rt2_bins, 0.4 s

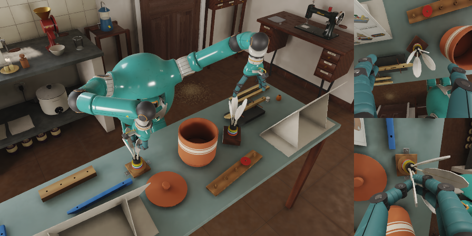R 504 -177 186, -30 -11 -95, -91 -25 32, 0, tips 0 -8 145, 12 7 146, -12 7 146. L 505 352 317, -1 0 -100, 0 -100 0, 126, tips 0 75 145, 12 -74 147, -12 -74 147. Base. Camera 1309 -354 1007, -70 31 -64, 40 92 0

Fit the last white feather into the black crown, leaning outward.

0 128 128 125 127 128 128 254 128 128 128 128 128 128 128 128 128 128 128 128 128 128 128 0 128 128 128 128 128 128 128 128 128 128 128 128
